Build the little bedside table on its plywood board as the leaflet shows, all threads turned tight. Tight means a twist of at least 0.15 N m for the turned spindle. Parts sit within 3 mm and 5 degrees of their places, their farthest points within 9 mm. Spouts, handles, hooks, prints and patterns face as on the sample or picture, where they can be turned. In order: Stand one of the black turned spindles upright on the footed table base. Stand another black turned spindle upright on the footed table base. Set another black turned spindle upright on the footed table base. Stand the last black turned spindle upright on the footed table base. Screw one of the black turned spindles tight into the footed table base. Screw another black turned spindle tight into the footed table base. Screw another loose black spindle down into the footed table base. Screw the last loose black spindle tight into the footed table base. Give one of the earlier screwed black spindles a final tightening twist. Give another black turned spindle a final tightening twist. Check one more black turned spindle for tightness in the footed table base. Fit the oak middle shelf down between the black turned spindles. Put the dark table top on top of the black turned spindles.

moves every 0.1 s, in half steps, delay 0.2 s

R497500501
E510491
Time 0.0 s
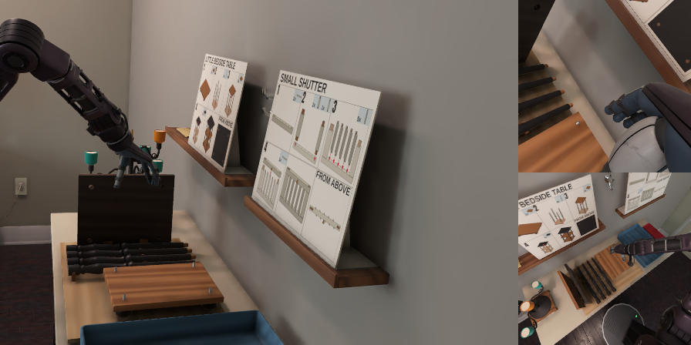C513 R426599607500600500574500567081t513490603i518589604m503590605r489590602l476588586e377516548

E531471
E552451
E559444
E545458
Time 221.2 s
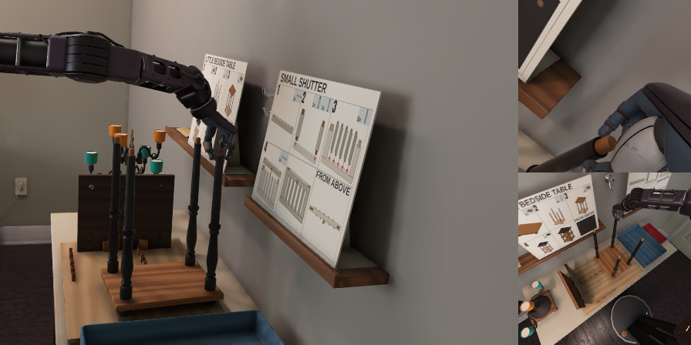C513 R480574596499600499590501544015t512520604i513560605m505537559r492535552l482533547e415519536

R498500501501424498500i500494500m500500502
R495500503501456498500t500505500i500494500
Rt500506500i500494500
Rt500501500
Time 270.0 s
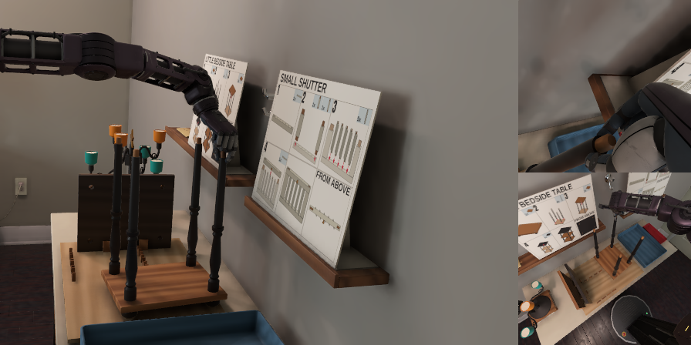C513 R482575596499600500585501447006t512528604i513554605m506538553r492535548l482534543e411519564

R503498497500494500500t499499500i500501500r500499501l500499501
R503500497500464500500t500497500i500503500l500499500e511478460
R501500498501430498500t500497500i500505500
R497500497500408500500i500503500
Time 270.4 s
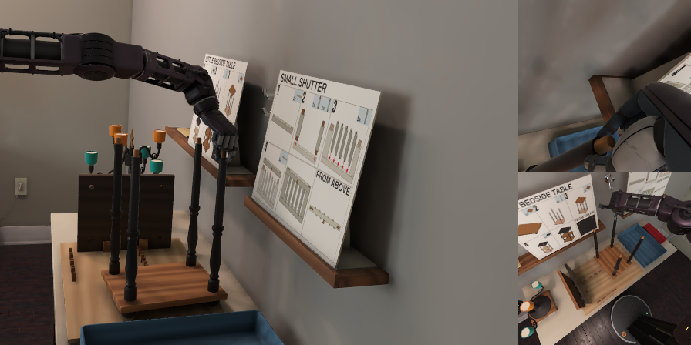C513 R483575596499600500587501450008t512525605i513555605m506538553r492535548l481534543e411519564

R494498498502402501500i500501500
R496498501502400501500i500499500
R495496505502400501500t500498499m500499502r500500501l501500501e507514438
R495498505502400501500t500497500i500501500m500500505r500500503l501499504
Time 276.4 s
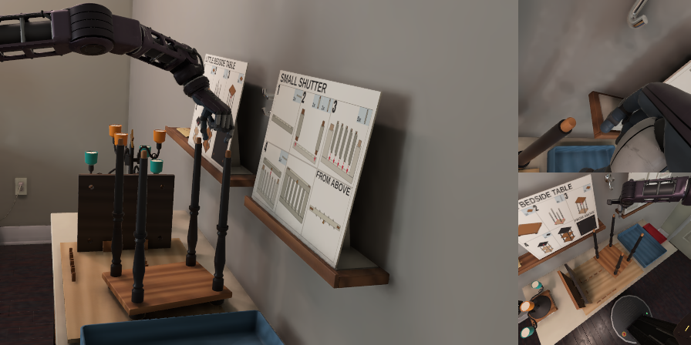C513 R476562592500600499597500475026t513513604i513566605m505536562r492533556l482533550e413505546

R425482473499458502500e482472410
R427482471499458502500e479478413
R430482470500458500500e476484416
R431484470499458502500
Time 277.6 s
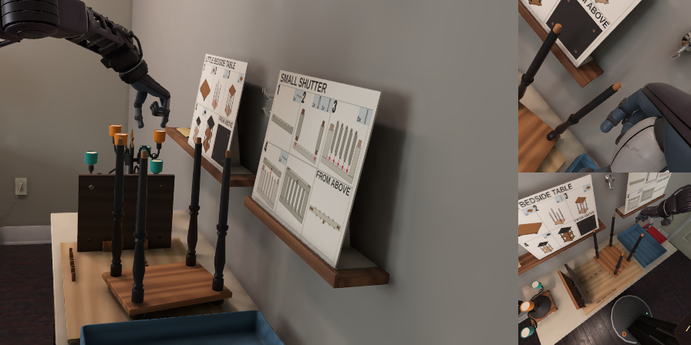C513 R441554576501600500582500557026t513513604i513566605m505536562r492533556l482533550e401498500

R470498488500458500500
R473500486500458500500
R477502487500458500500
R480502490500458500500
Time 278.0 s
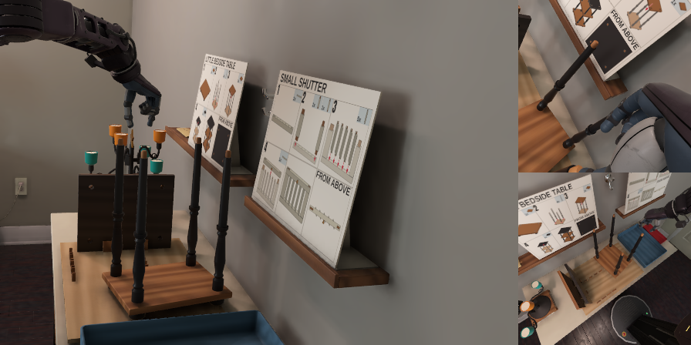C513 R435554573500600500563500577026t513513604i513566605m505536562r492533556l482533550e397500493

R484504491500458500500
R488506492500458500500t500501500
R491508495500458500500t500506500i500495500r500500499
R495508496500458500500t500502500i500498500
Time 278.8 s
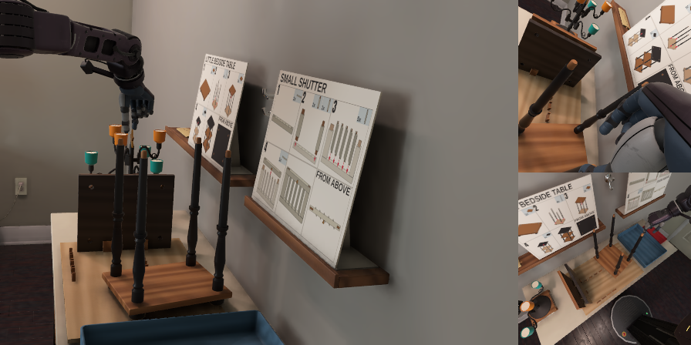C513 R431557569500600500512500599020t513517604i513563605m505536562r492533555l482533550e396507489

R514514502498458499500t500504500i500496500
R515516504500458500500t500499500i500501500
R517518505500458500500t500504500i500495500
R517518505500458500500t500499500i500501500
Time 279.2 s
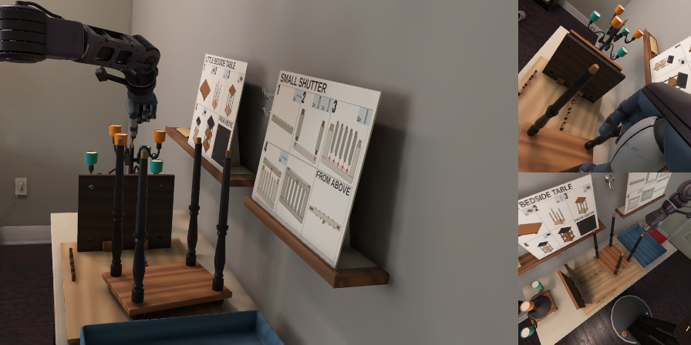C513 R433559569500600500483500599018t513518604i513561605m505536562r492533555l482533550e400509494

R515516504500460500500t500504499i500495499
R513514504500464500500t500499500i500499500
R510510503501472498500t500505499i500495499
R506508502499480498500t500508499i501492499m500500497r500500498l500500498
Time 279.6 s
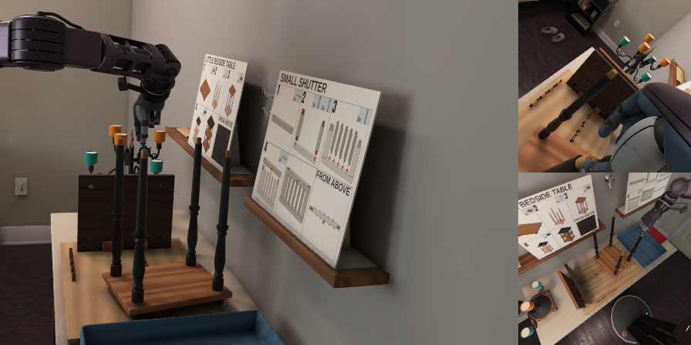C513 R437563570499600500457499590015t513520604i513558605m505536562r492533555l482533550e405512501

Rt500499501i500501501m500500501r500501500l500499500
Rm500500501r500500501
R496498501500500500500l500500501
Rl500500501
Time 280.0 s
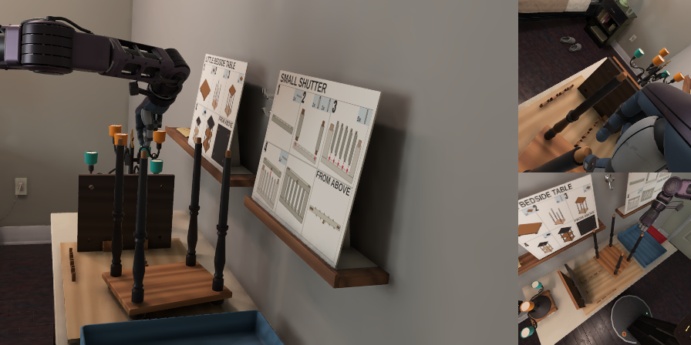C513 R439565570500600500446500584010t513523604i513555605m505536561r492534555l482533549e407514505

Rt500499500
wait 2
R498518501e500502500
R498538501e505510505
R498548501
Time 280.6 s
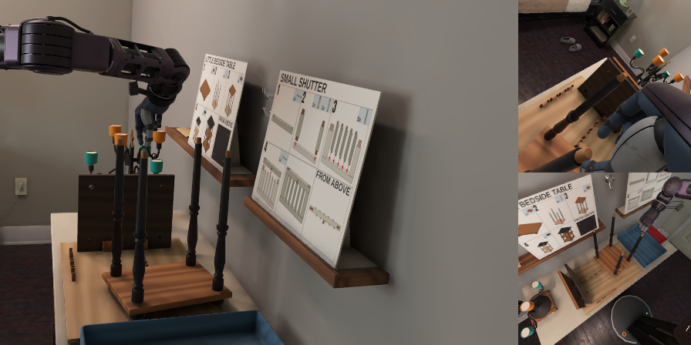C513 R439565570500600500446500584015t513520605i513558606m505536562r492533556l482533550e407514505

R498544501
R498526501
R498510501
hold
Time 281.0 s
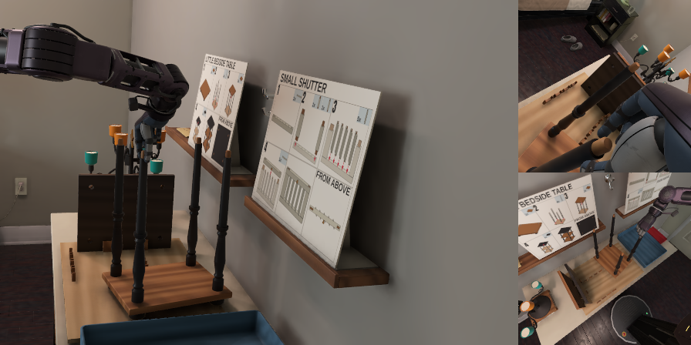C513 R439573570500600500446500584015t513520605i513558606m505536562r492533556l482533550e408516506

hold
R496498501500496500500t500506500i500493500
hold
Rt500506500i500492500
Rt500505500i500497499
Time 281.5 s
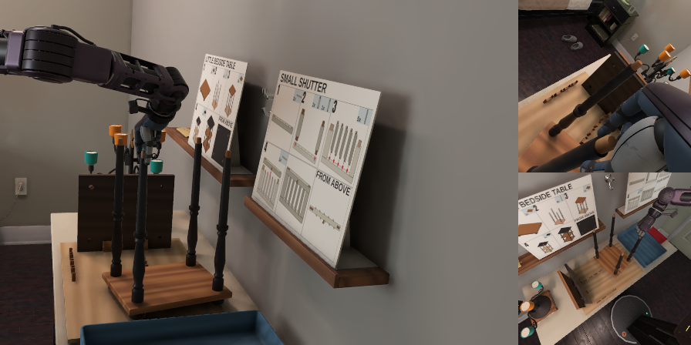C513 R439574570500600500446500584014t513520605i513557606m505536562r492533556l482533550e408517506

Rt500501500i501495499
R498500501500502500500t500506498i501490497m500500499r500500499l500500499
Rt501511496i502485495m500500497r500500497l501500498
R498498501500510500500t501514495i503483494
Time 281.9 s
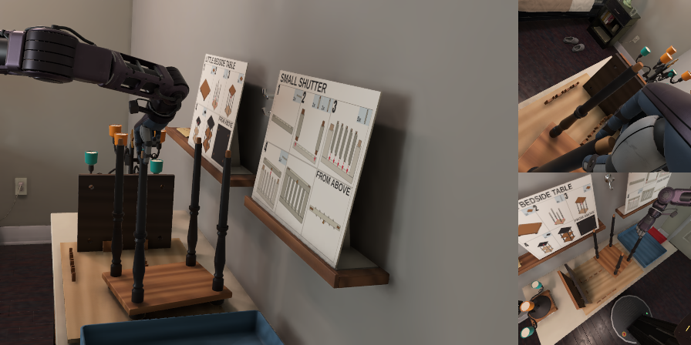C513 R438574570500600500445500584007t513525605i513553606m505537562r492533556l482533550e408517506

R498498499498548499500m500500497l501500498
R498498499499588498500m500500497r500500498l501500498e465478438
R498498499501606498500r500500498
R498498499501604498500t502513496m500500497r500500498l500500498
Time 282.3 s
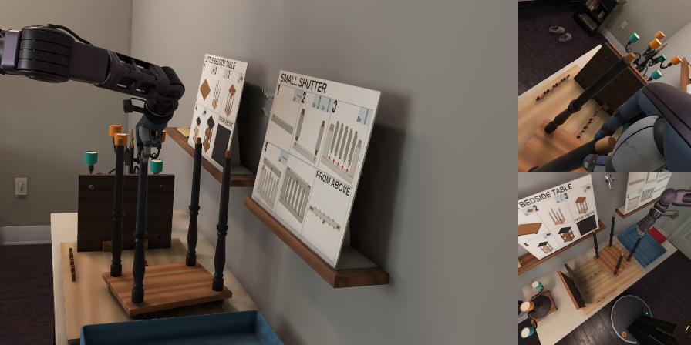C513 R439574570500600499463501593006t512526604i514552606m505537559r492533553l483533548e407517504

R499498502500596500500
R498498501502588501500t504513496m500500497r500500498l500500498
R498500501502582501500e489482489
R496500501500582500500
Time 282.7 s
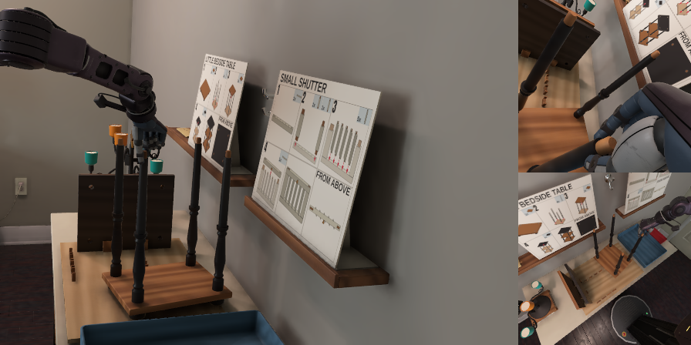C513 R439574570500600499529501596006t512526604i514552606m505537556r492533551l482533546e401511494

R498498501500588500500m500501498r500501498l500501499
R498498501501594498500
R498498501501606498500
R498498501499612498500
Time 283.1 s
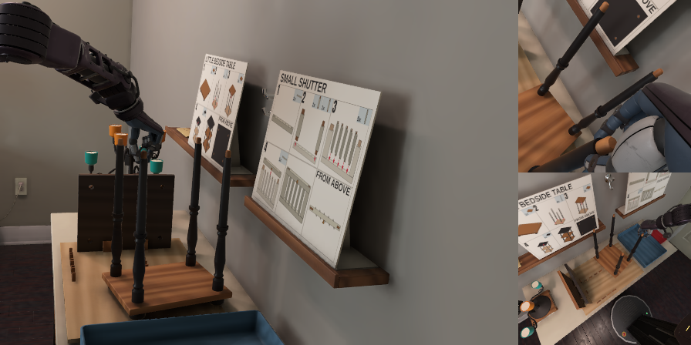C513 R439574570499600500576501565006t512526604i514552606m505537553r492534549l482533544e400508494

R498498501499584498500
R498498501498542499500t504513496i501485495r499501499l500501499
R496498501500512500500t504512497i500487496
Rt504508498i500491497
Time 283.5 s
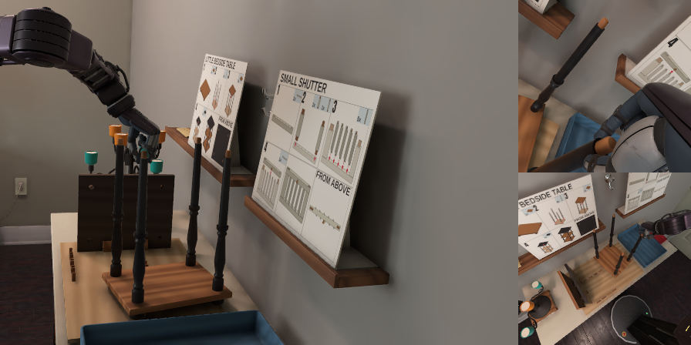C513 R439574570500600500600500509006t512526604i514551606m505538553r492534548l482534544e405510502

Rt503506499i501493498m500500501r500501500
R498498501t501504499i501495499
R498498501500498500500t499501500i500499500m499500500r500500501
R498498501500480500500t499499500i500501500m500500499r500499500e490492483
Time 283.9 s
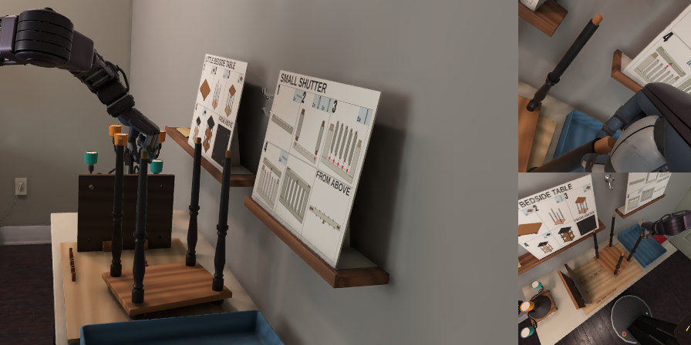C513 R439574570500600500600500507007t515525605i513552606m505538553r491535547l482535543e406510504

R496500499499438502500t499497500i499503500
R496500499499404502500t499493499i499508499m500500501r500500501l500500501
R496500499500396500500t499494500i500508499r500500502l501498502
R496498499501400498500t499497500i500504499m500499506r500499505l500499504e476490468
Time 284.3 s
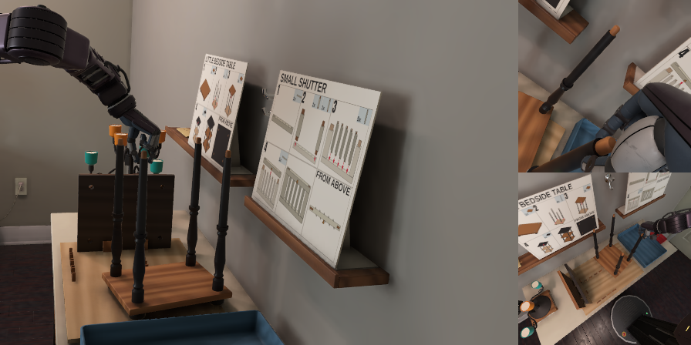C513 R439574570499600499595501532011t514523605i513555606m505538552r492534548l482535543e404509500

R498498501502408499500m500500505l500499503
R501496504502414499500t500501500i500498500m500500505e496508493
R503498503501416498500t500501500m500500505r500500502l500500501e504542495
R500500500500410500500i500499500m500500502r500500502l500500501e513560506
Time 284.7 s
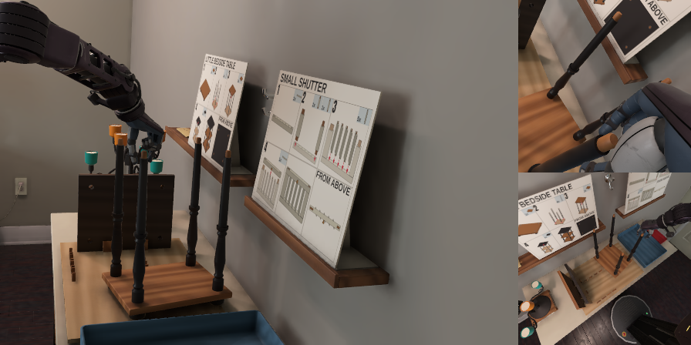C513 R438574569499600499555501583018t513519605i513560605m505537558r492533552l482533547e399508493

R496500499500400500500m500500502
R496500501502390501500t500505500i500495500m500500502r500500502l501500503
R496498505502384501500
R496498505502398501500t500505500i500495500
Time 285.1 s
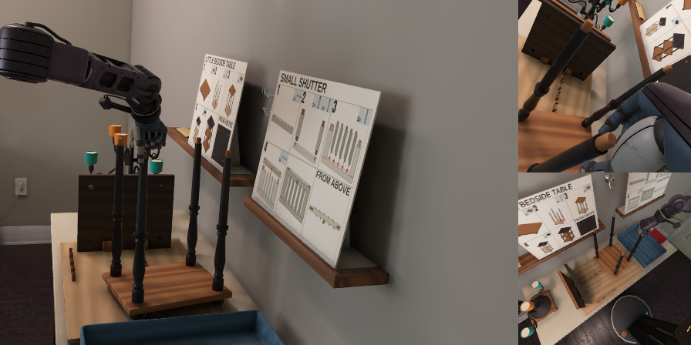C513 R439574569500600499497501600016t513519605i513559605m505537561r492533554l482533548e401517495

R496498505500440500500t500505500i500500499
Rt500505500i500501500
R494498498499500498500t499500500i500499500
Rt500505498i501493499m500500499r500500499l500500499
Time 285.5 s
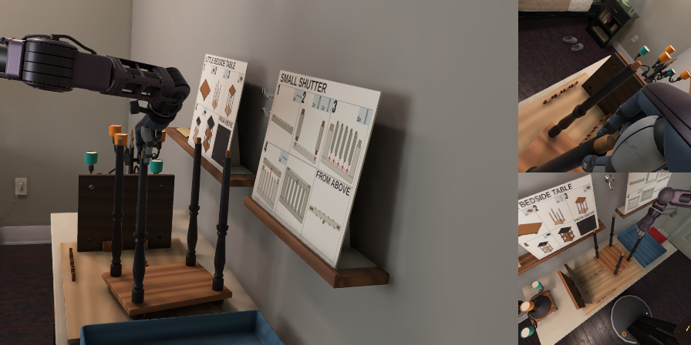C513 R439574570500600500445500583008t513525605i513555605m505537563r492533556l482533550e408521506

R496500501500502500500t501509497i502488497m500500497r500500498l500500498
R499500502500522500500t501513496i502486496r500500497
R499500502500566500500m500500497l501500498
R498498499500600500500t501513496m500500497r500500498l501500498
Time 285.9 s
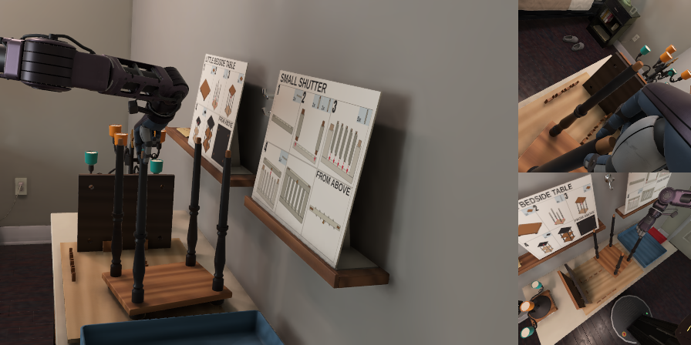C513 R439574569500600500446500584006t513527604i513553605m505537561r492533554l482533549e408521505

R496498499500610500500r500500498e459470439
R498500501500606500500m500500497r500500498l500500498
R499500502501600498500t503512496r500500498l500500498
R499500502501594498500
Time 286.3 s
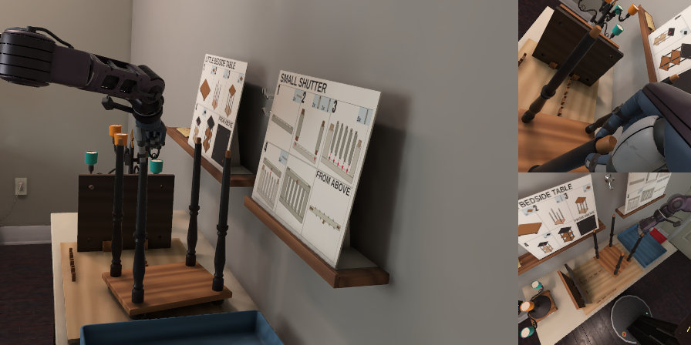C513 R438574569500600499506501600005t512527604i513553605m505537558r492533552l483533547e402519495

R498500501500592500500m500500498r500500498l500500498
R498500501500596500500
R499498502500602500500
R501498502501612498500m500501498r500501499l500501499
